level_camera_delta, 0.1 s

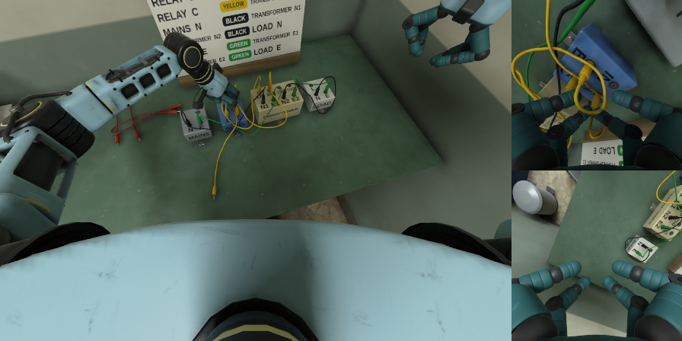R 333 268 348, 0 100 0, -73 0 68, 33, tips 19 -24 109, 19 24 109, -19 17 131, -19 -17 131. L -91 512 462, 34 92 19, -82 20 53, 32, tips 19 24 109, 19 -24 109, -19 -14 131, -19 2 126. Base. Head 0 68. Camera 592, 0 93 38, 100 0 0

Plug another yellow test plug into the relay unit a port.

R500500499500500500500i500500500m500500500r500500500 L501490500500500500499t500500500i500500500m500515493r500485491 B500500500 E500500
